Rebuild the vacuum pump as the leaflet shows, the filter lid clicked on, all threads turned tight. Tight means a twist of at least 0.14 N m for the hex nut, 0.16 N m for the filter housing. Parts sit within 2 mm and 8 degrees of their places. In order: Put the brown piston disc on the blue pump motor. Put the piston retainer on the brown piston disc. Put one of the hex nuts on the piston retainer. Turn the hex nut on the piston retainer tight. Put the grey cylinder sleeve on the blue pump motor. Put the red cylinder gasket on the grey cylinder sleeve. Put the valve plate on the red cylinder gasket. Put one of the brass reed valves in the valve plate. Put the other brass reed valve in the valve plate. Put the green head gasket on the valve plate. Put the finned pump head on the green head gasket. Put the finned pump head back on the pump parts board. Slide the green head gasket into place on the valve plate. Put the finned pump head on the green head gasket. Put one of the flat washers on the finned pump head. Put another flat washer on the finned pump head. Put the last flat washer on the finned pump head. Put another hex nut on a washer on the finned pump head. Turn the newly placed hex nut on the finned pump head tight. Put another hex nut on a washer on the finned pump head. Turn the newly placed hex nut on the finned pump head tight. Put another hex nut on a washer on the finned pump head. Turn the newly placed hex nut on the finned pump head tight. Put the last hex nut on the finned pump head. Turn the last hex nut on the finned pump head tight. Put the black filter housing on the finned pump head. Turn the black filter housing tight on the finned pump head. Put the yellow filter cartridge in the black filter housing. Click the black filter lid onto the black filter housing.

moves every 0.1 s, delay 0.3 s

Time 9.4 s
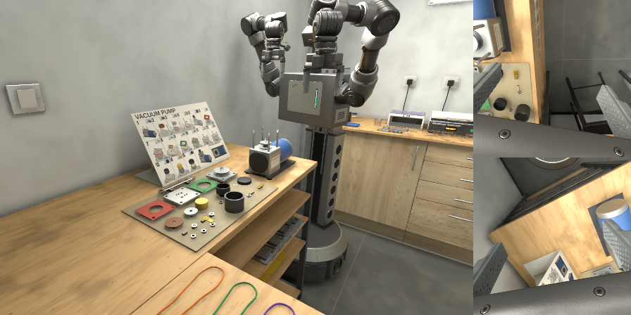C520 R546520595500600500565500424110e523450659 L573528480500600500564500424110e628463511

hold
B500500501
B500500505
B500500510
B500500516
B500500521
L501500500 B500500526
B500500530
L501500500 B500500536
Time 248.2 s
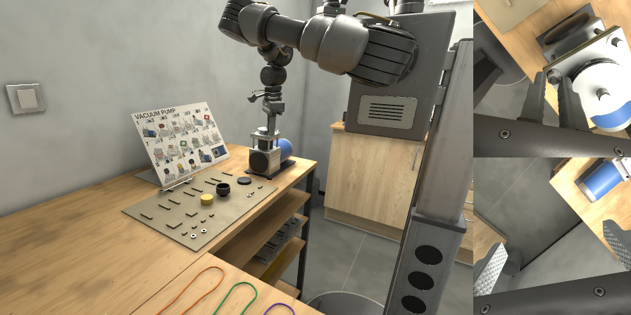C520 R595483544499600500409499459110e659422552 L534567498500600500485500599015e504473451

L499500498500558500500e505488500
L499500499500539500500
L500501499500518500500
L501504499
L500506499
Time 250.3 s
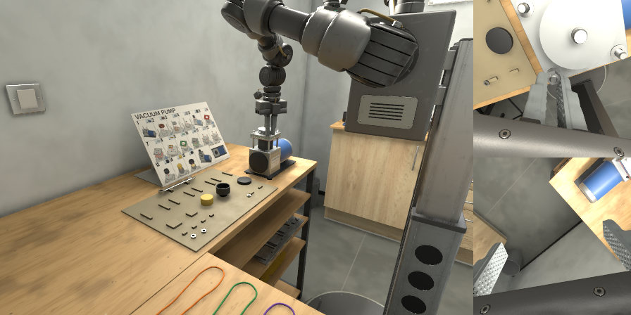C520 R595483544500600500409500459110e659422552 L533568496500600500599500515012e507465451

L498500501500557500500e510488502
L499500502500557500500
L499500502500557500500
L500500502500557500500
L500500502500546500500
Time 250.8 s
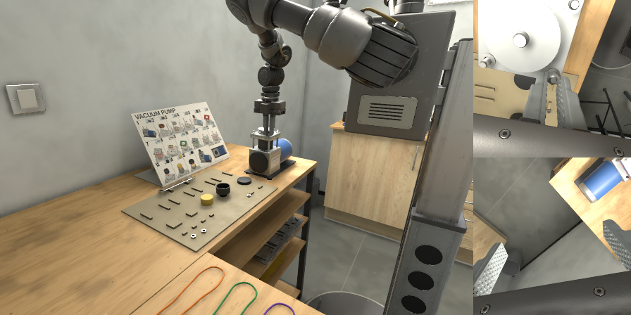C520 R595483544500600500409499459110e659422552 L532568497500600500569500427012e511460451

L501500501500525500500
L501500500500508500510
L501500500500501500503
L500498499500486500500
L499495499501462500500e493501495
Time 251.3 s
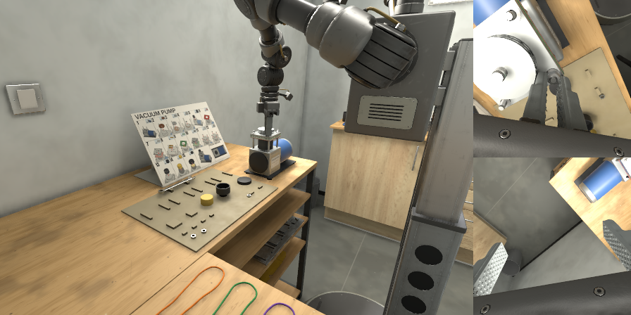C520 R595483544500600500409499459110e659422552 L532568498500600500515500401016e514458452

L499494496501442500500e490503493
L501496496500435500500
L502499496500434500500
L503500498500434500500
L504500499500434500500e492511498
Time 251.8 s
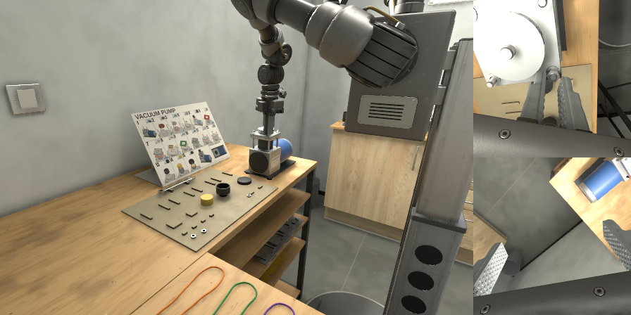C520 R595483544499600500409499459110e659422552 L532566496500600500571500430015e511459450

L505500500500434500500e494510499
L505500500500433500500e494511500
L504500501500433500500e494512501
L503500502500434500500e495511501
L503500504500434500500
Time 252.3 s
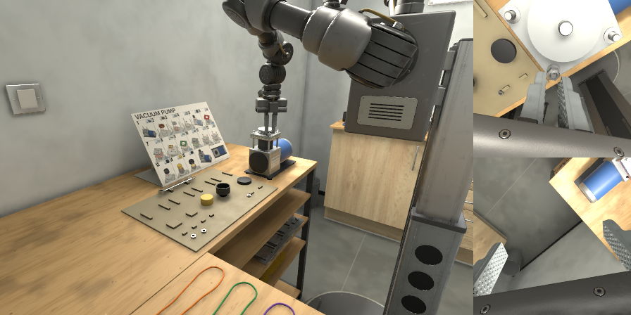C520 R595483544499600500409499459110e659422552 L534566496500600500594500534015e507465450

L502500504500434500500
L501500504500433500500
L500502503500446500500
L499505502500471500500
L498506500500490500500
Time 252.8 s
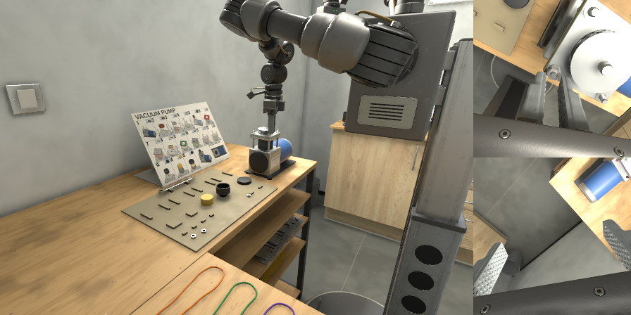C520 R595483544499600500409499459110e659422552 L535566497500600500511500599015e504471450

hold
hold
hold
L500500500500500500493
hold
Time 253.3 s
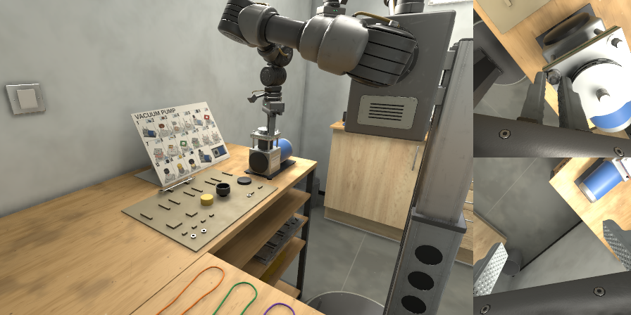C520 R595483544499600500409499459110e659422552 L534568498500600500484500599015e503474451

hold
hold
L500500499500505500496
L500500498500525500500e503492500
L500500497500548500500
L499500497500563500500
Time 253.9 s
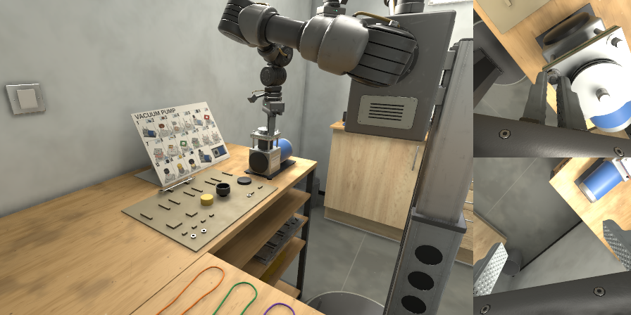C520 R595483544499600500409499459110e659422552 L534568498500600500486500599012e503474451

L499500497500567500500
L498500498500566501500e506486500
L498500498500566501500
L497500499500567500500
L497500499500567500500e508486501
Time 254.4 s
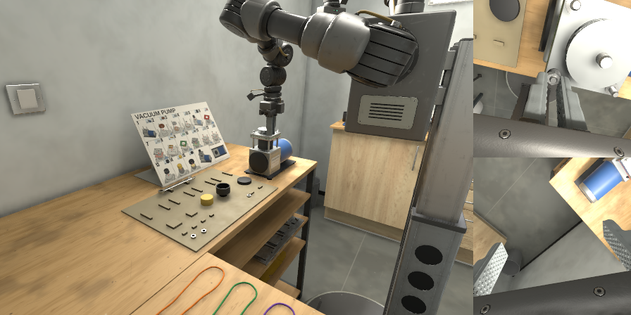C520 R595483544500600500409500459110e659422552 L534568497500600500580500560012e505469450

L497500500500567500500
L498500501500566500500
L498500501500566500500
L498500502500566500500e512488504
L499500502500567500500
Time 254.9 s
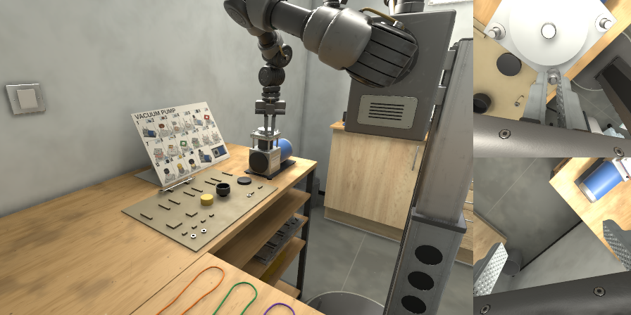C520 R595483544500600500409499459110e659422552 L533568496500600500593500464012e509462451

L500500502500563500500
L500500502500542500500e504497502
L501500500500519500510
L501500500500504500503
L501499499500496500500
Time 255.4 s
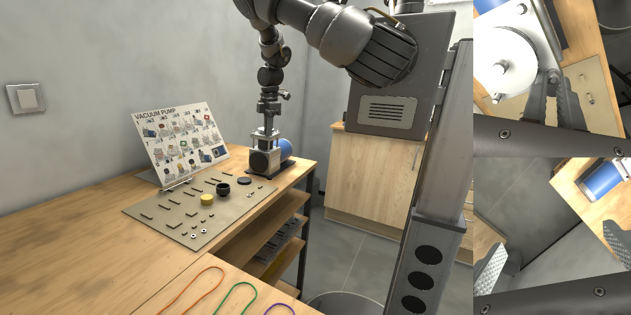C520 R595483544499600500409499459110e659422552 L532568497500600500519500402012e514458452

L500497499500474500500
L499494497500451500500
L500495496500437500500
L501497496500434500500
L503499496500434500500e491511497
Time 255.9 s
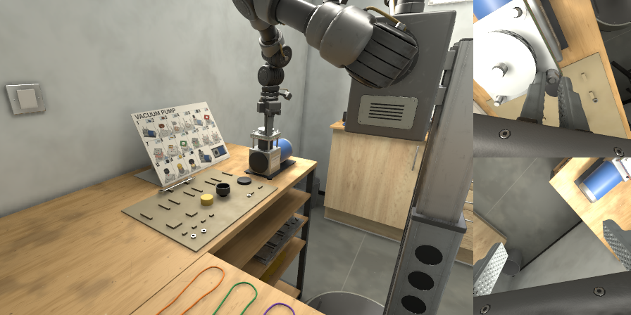C520 R595483544499600500409499459110e659422552 L532567497500600500545500411016e512459451

L504500498500433500500e493510498
L505500500500433500500
L505500501500433500500
L504500501500433500500
L503500502500433500500
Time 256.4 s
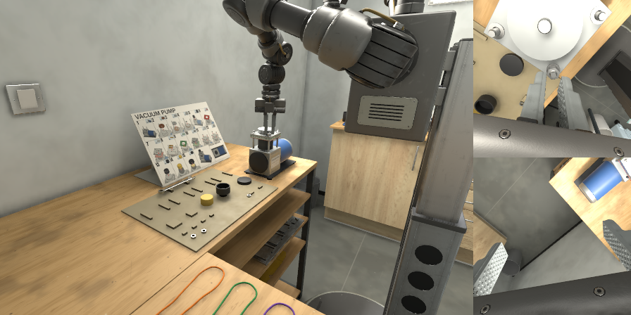C520 R595483544499600500409499459110e659422552 L533566496500600500600500501015e507464450

L502500502500434500500e498510503
L502500503500434500500
L502500504500433500500
L501501505500437500500
L499503503500458500500
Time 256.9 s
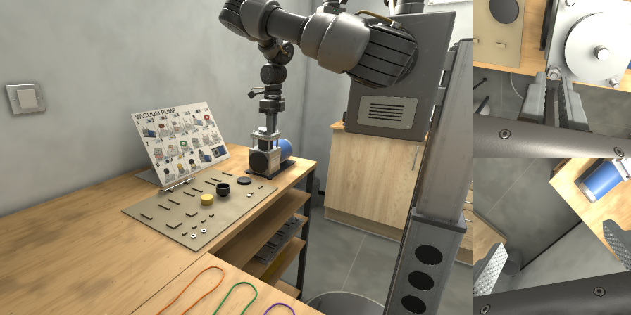C520 R595483544500600500409500459110e659422552 L535566497500600500543500590015e504470450

L498506500500482500500
L498505499
hold
hold
hold
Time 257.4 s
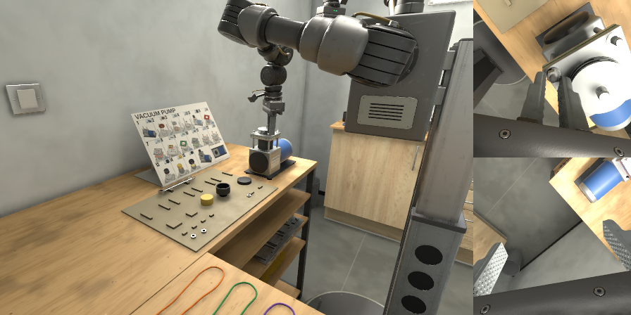C520 R595483544499600500409499459110e659422552 L535568498500600500484500599015e503475451

L500500500500500500493
hold
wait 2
L500500499500514500500
L500500498500537500496e504490500
L500500497500557500500
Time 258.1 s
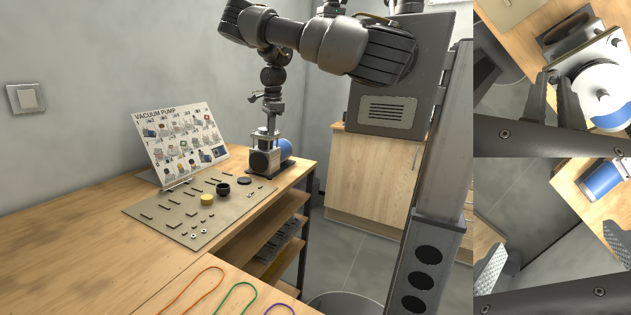C520 R595483544499600500409499459110e659422552 L534568498500600500484500599012e503475451

L499500497500565501500
L498500497500567501500
L498500498500566500500e506486500
L498500498500567500500
L497500499500567501500
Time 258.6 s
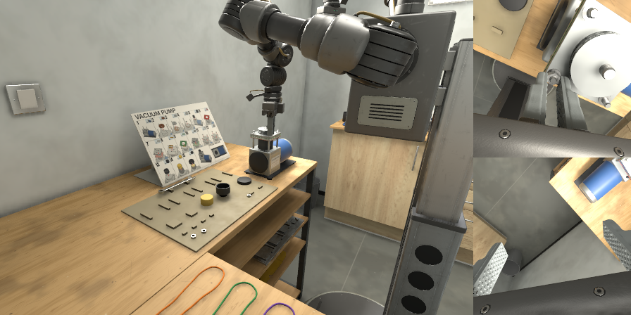C520 R595483544499600500409499459110e659422552 L534568497500600500556500583012e505470450

L497500500500566501500
L498500500500566500500e510487503
L498500501500567500500
L498500502500566500500
L499500502500567500500
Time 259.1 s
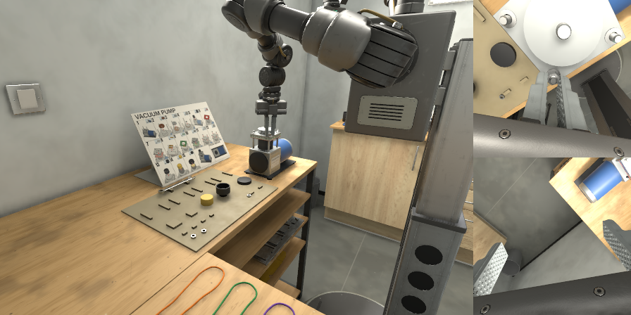C520 R595483544500600500409499459110e659422552 L533568496500600500599500486012e508464451

L499500502500567500500
L500500502500553501500
L500500501500529501500
L501500500500510500510
L501500500500502500503
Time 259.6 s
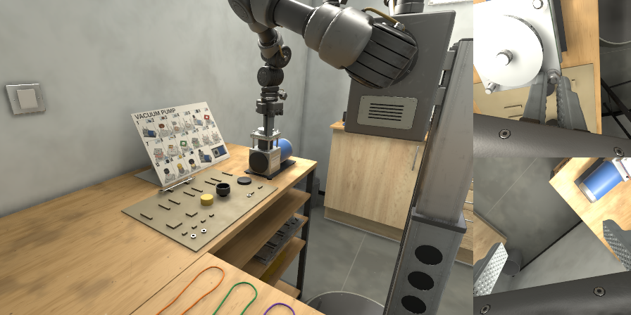C520 R595483544500600500409500459110e659422552 L532568497500600500531500405012e513459452

L500498499500486500500e499499499
L499495499500462500500
L499494497500442500500
L501496496500435500500e489508494
L502498496500434500500e491509496
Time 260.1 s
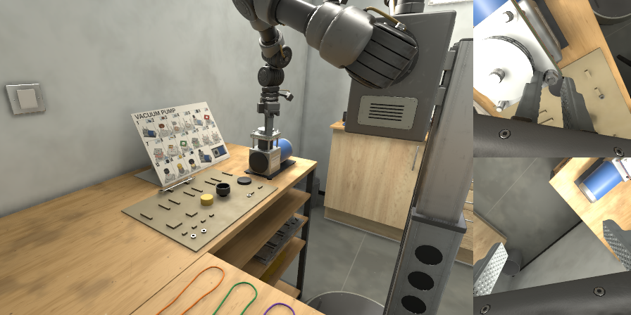C520 R595483544499600500409500459110e659422552 L532568497500600500526500403015e512459452

L504500497501433500500e492510497
L505500499501433500500
L505500500500434500500
L504500501500434500500
L504500502500434500500
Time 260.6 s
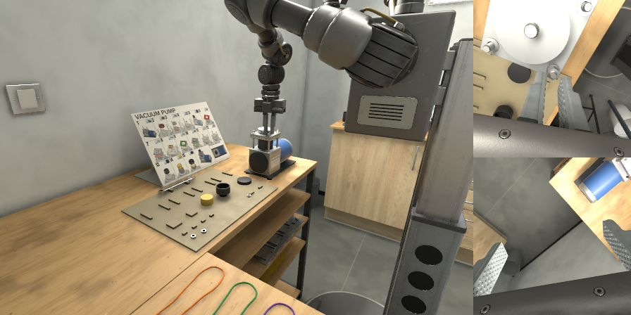C520 R595483544499600500409499459110e659422552 L533567496500600500598500479015e508463450

L503500503500434500500e496511502
L503500503500433500500
L502500504500434500500
L502500504500433500500
L499502503500446500500e497510501
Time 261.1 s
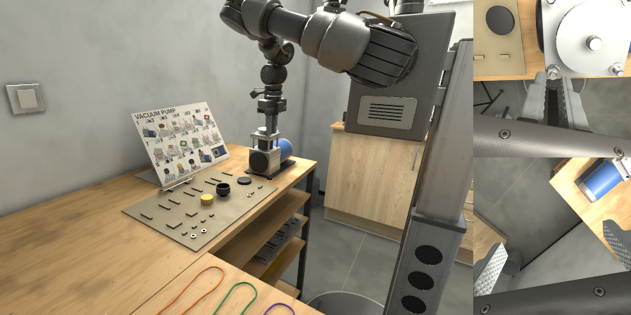C520 R595483544500600500409500459110e659422552 L535566497500600500553500585015e505470450

L498506501500470500500
L498506500
hold
hold
L500500500
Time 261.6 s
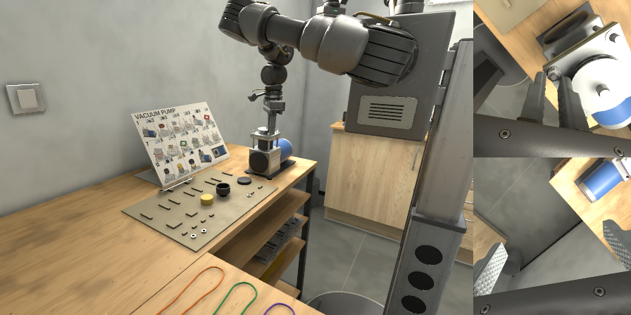C520 R595483544499600500409499459110e659422552 L535568498500600500484500599015e504475451

hold
L500500500500500500493
hold
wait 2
L500500499500504500500
L500500498500525500496
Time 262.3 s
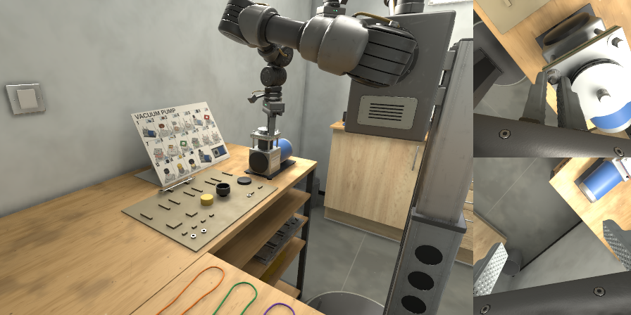C520 R595483544499600500409499459110e659422552 L535568498500600500484500599012e504475451

L500500497500549500500
L499500497500563500500e504487499
L499500497500566500500
L498500498500567500500
L498500498500566500500e506486500
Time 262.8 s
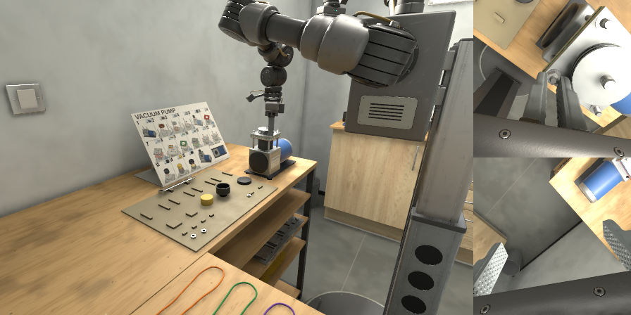C520 R595483544499600500409499459110e659422552 L534568497500600500536500593012e504472451

L497500499500566500500
L497500500500566500500
L497500500500567500500
L498500501500567500500e510487502
L498500502500566500500
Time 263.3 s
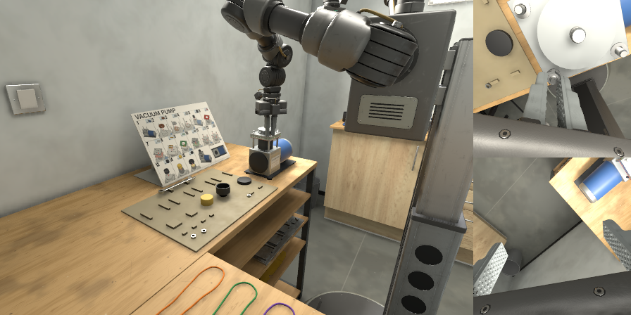C520 R595483544499600500409499459110e659422552 L533568496500600500600500508012e507466451

L499500502500566500500
L499500503500567500500
L500500503500563500500e512488505
L501500502500542500500
L501500501500519500510
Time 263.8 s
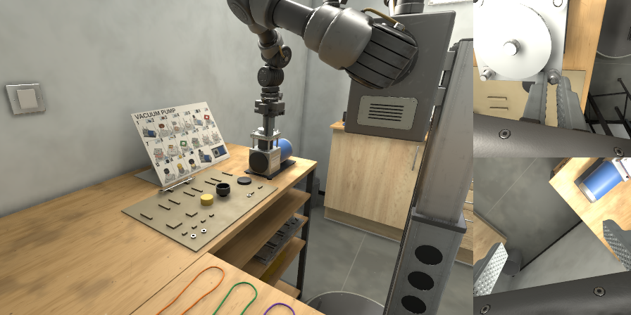C520 R595483544500600500409500459110e659422552 L532568497500600500551500414012e512460452

L501500500500504500503
L501499499500496500500
L499497499501474500500
L499494497500451500500
L500495496500438500500
